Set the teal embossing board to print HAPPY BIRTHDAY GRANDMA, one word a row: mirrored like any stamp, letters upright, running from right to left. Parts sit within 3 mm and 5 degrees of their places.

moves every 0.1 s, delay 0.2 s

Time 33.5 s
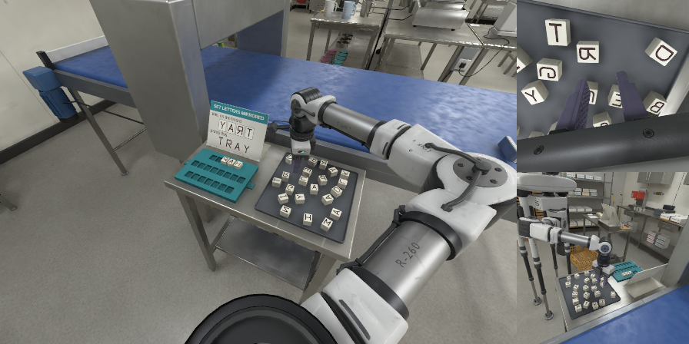C545 R536625374500600500502500600033e575557294 E502546

R529507492500495499500
R517506495500497500500
hold
R501501500
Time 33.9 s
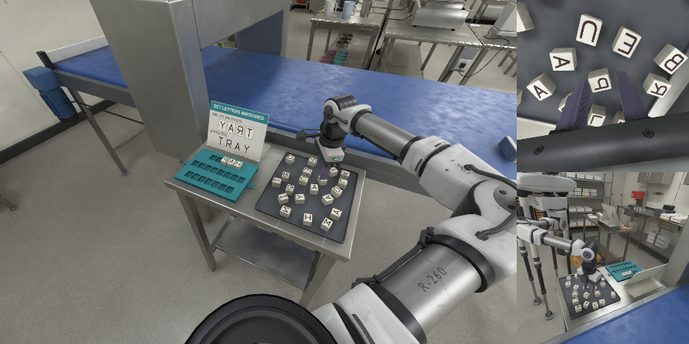C545 R554627369500600500491500600033e581559284 E502546

hold
R500500500
R500501500
R499505499
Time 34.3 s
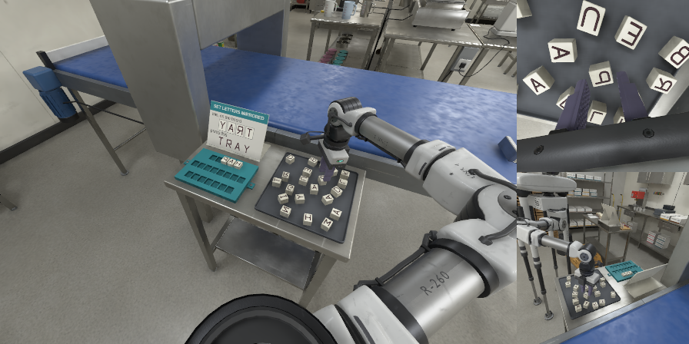C545 R556628369500600500489500599033e581559283 E502546

R499508499
R499508499
R500507500
R500507500
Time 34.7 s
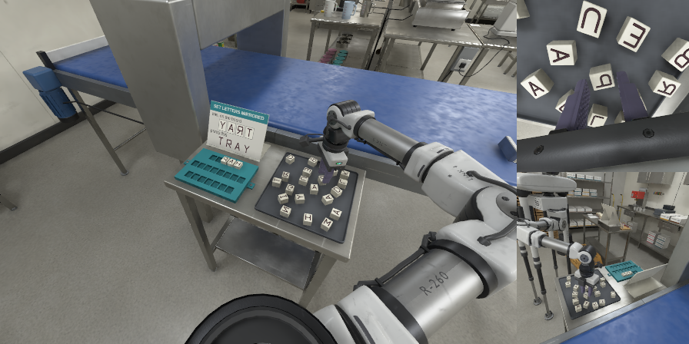C545 R555630369500600500489500599033e581560283 E502546

R500506500
R500504500
R500502500
R500501500
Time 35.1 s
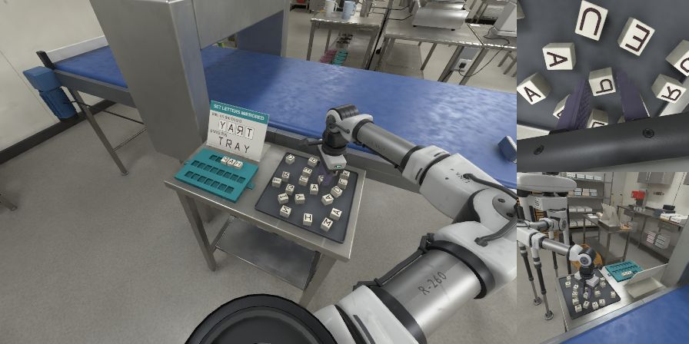C545 R555633368500600500489500599033e581562284 E502546

hold
hold
R500500500500499500467
hold
hold
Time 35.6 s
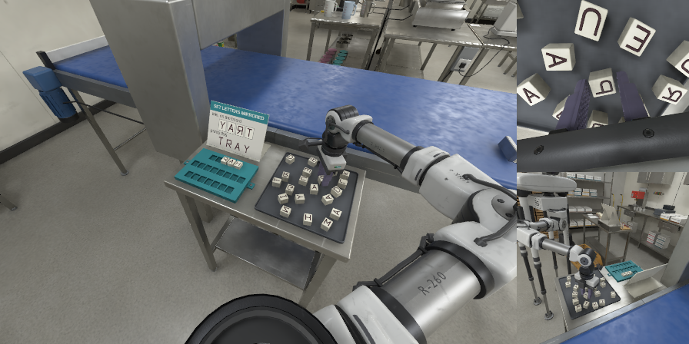C545 R555633368500600500489500599033e581562284 E502546

hold
hold
hold
R500497500
R500492500
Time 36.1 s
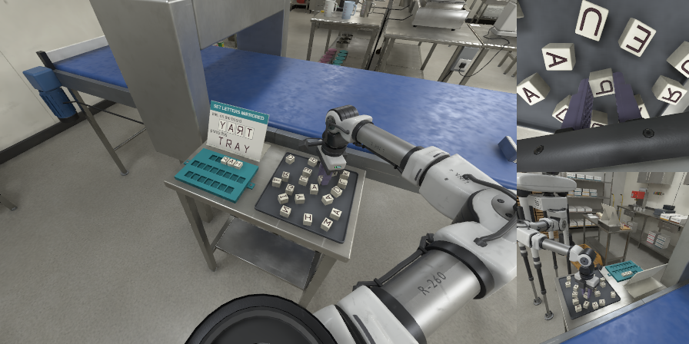C545 R555633368500600500488500599025e581562284 E502546

R500487500
R500484500
R496484501500501500500
R489489503500502500500
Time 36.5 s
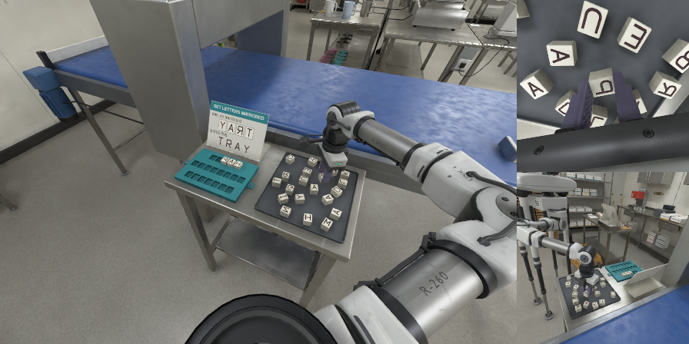C545 R555629369500600500488500599025e581561283 E502546

R478493506500504500500
R467495509500506500500
R456495513500508500500
R447495515500509500500
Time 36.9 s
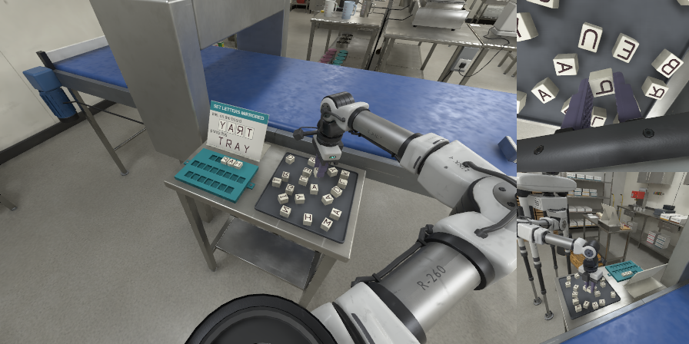C545 R549625370500600500493500600025e580558286 E502546

R442495517500510501500
R441496517501511501500
R440497517501511500500
R440498517500510500500
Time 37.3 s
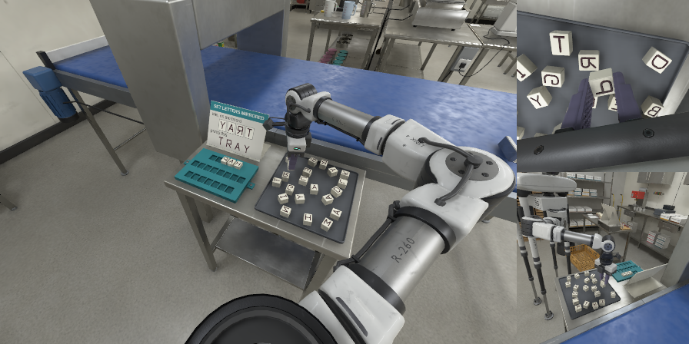C545 R526623377500600500507500600025e571556298 E502546

R441498517500510501500
R441499517500511501500
R441499517500511500500
R440500517501511500500
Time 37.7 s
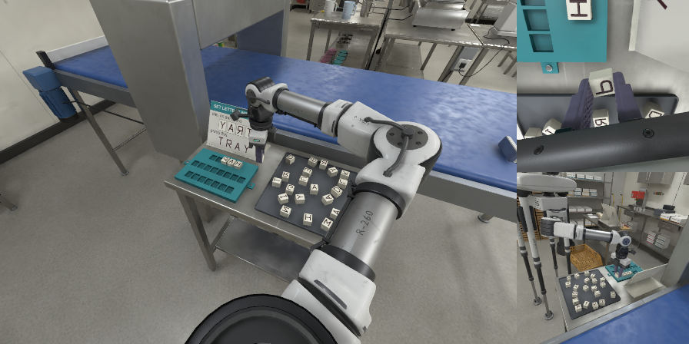C545 R501622385500600500523500597025e557555313 E502546

R445501516501510500500
R453502513500508501500
R463503510500506501500
R474504507501505500500
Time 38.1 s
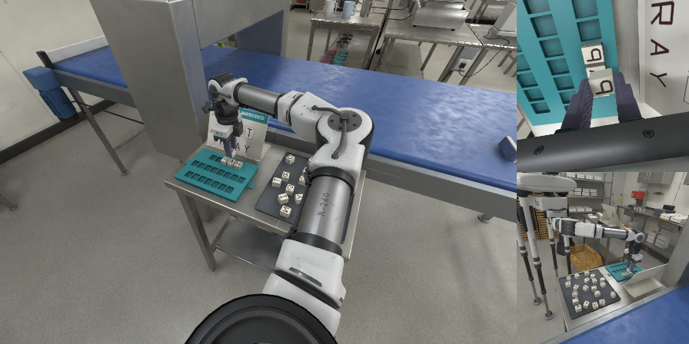C545 R476622392501600500538500592025e538556325 E502546

R485507505
R494511502
R499510500
R500505500
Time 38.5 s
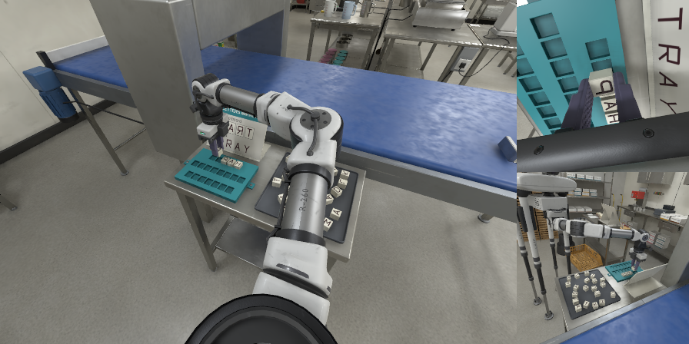C545 R466625395500600500543500590025e527558330 E502546

hold
R500500500
hold
R501502500
R501507500499501500500
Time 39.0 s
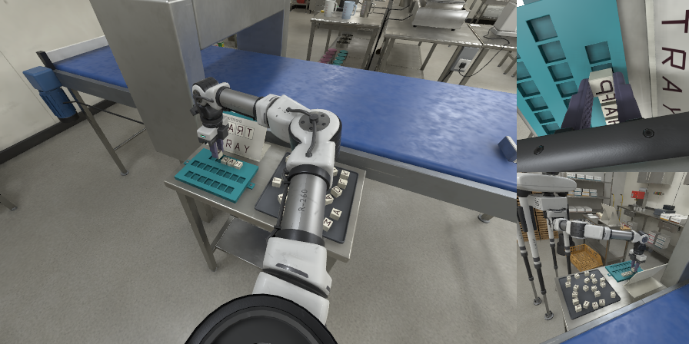C545 R466627395500600500543500590025e527559330 E502546

R501510500
R500510500500500500500
R500508500
R500506500
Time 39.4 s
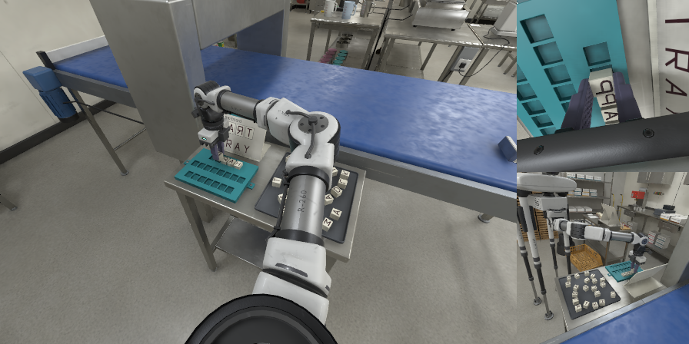C545 R467630395500600499544500590025e527561330 E502546

R500505500
R500505500
hold
R500501500
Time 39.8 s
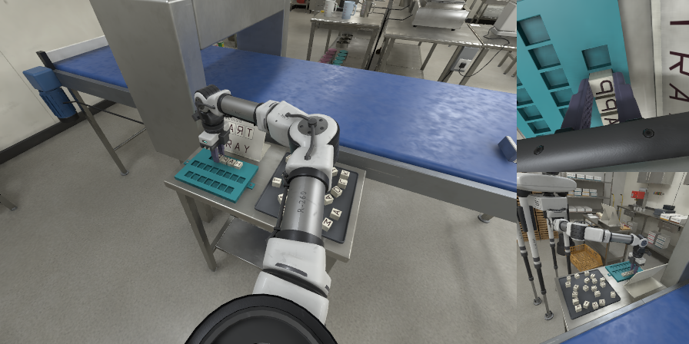C545 R466633395500600500544500590025e527562330 E502546

hold
hold
R500501500500500500510
R500501500500500500508
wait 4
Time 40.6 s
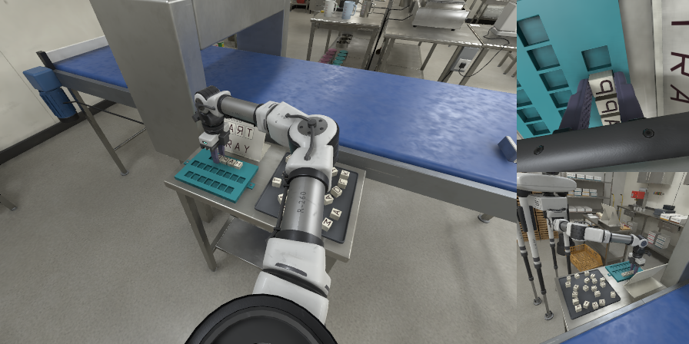C545 R466633395500600500544500590032e527562330 E502546

R500496500
R500489500
R504485498500497500500
R510487493500492500500
R519491487500484500500
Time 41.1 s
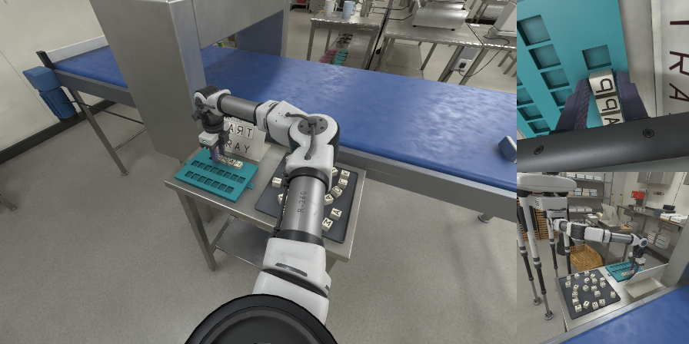C545 R466631395500600500544500590033e527561330 E502546

R529493481500475500500
R539494475500466500500
R547495469500459499500
R551496466500455499500
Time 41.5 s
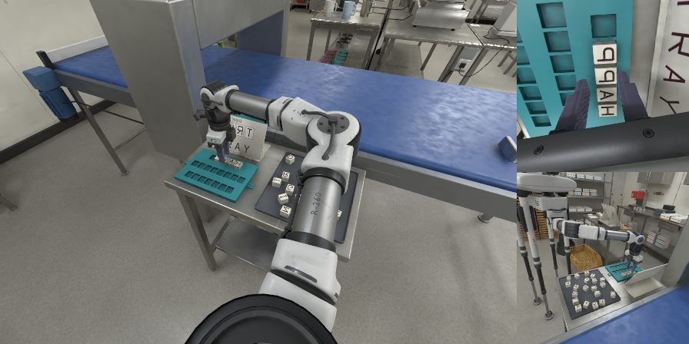C545 R474627390500600500522500598033e537558326 E502546

R553497465499454499500
R554498464499454499500
R553500464499454499500
R553501464499453499500
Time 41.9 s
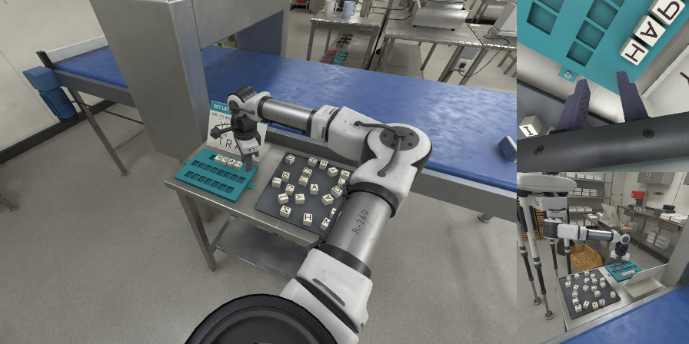C545 R495625376500600501459500591033e558557312 E502546

R553502465499453500500
R550503467499457500500
R543505471499463499500
R533506478500471499500
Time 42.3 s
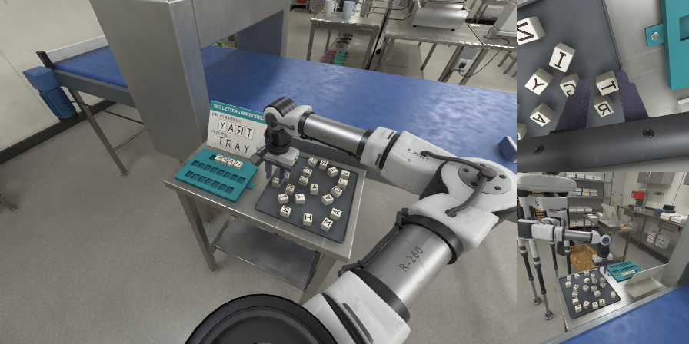C545 R518625360500600500410500543033e576559292 E502546

R524507485500479499500
R514506491499487500500
R506503496
hold
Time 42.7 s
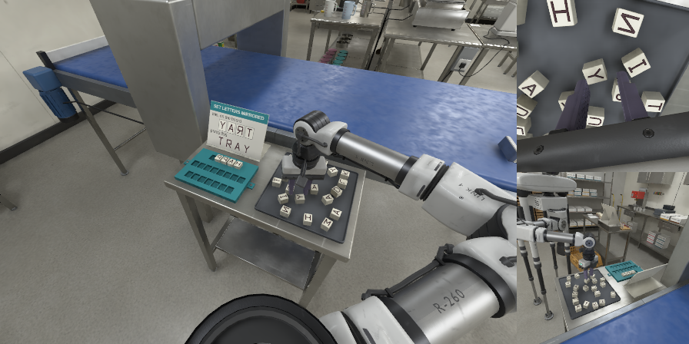C545 R532627350500600501400500500033e584561277 E502546

hold
hold
R499503501
R499506502500501499500
R499508502
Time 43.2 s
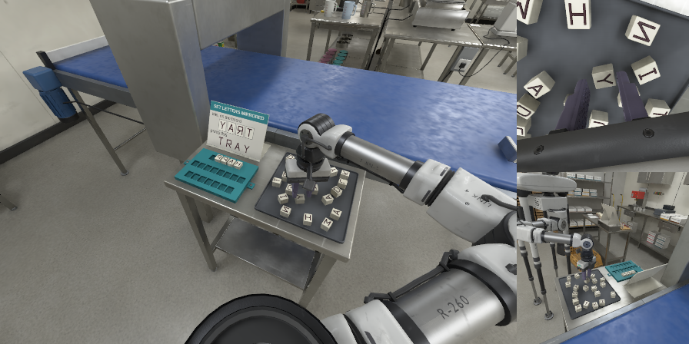C545 R534628349500600500400500495033e585562275 E502546

R500508501
R500507500
R500506500
R500505500
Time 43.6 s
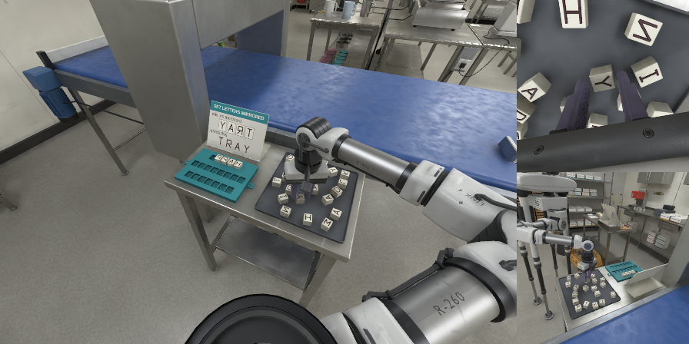C545 R534631349501600500400501496033e585563277 E502546

R500503500
hold
hold
R500500500500500501467
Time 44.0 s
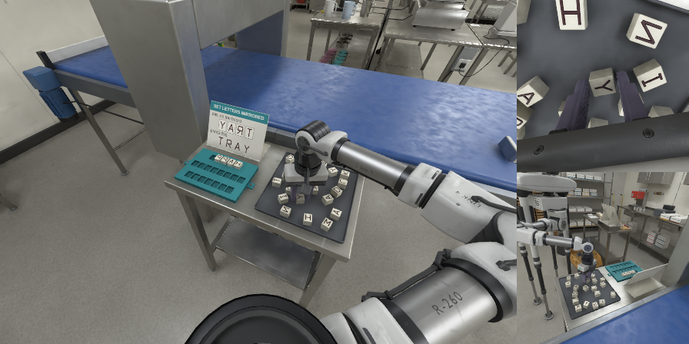C545 R534633349501600500400501496033e585564277 E502546

hold
hold
hold
hold
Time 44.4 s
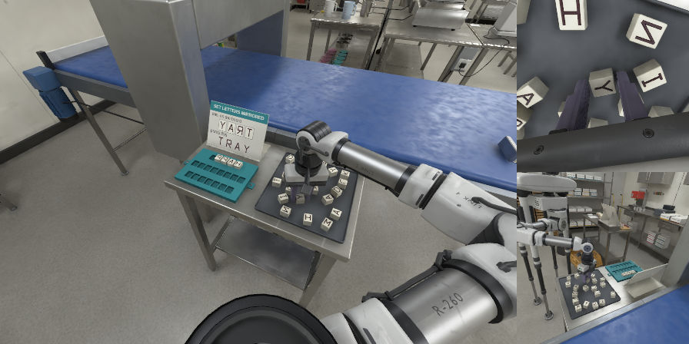C545 R534633349500600500400500496033e585564276 E502546

hold
hold
R500495500
R500489500
R500484499
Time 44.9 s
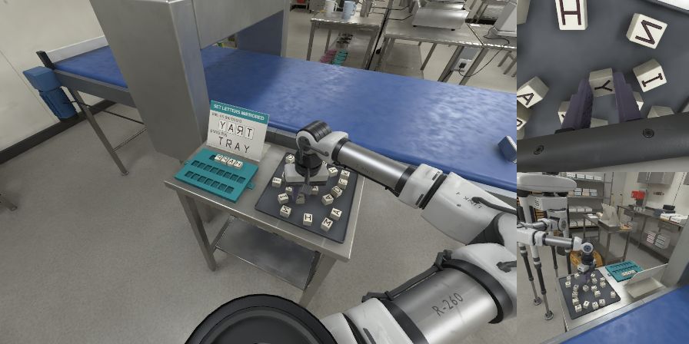C545 R534633349500600500400500496025e585564276 E502546

R499483500500501500500
R493487505500506500500
R484491510500512500500
R473494517500521500500
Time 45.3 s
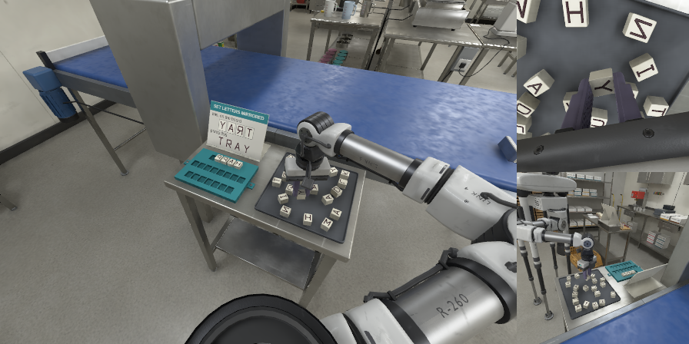C545 R533626350500600500400500498025e585561276 E502546

R464495524500529500500
R454495530500537500500
R446495535500542501500
R442496537501545501500
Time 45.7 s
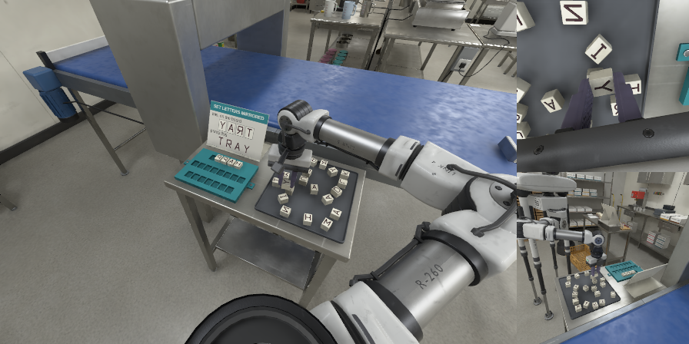C545 R521624358501600499406501533025e579558287 E502546

R442497537501546501500
R442497537501546501500
R442498538500546501500
R443500537500547500500
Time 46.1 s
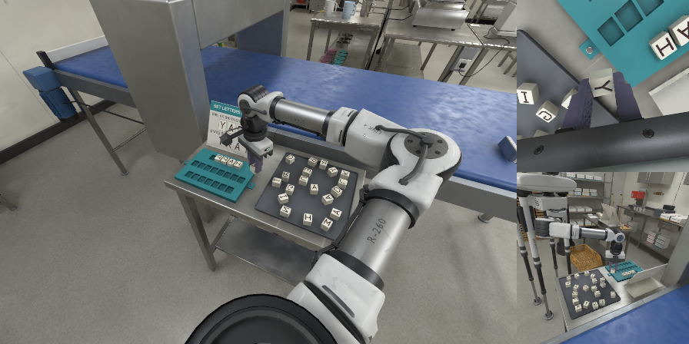C545 R496622374500600499446501584025e562556309 E502546

R444500536501546500500
R450501533501540501500
R459503527501533501500
R471504520501525500500
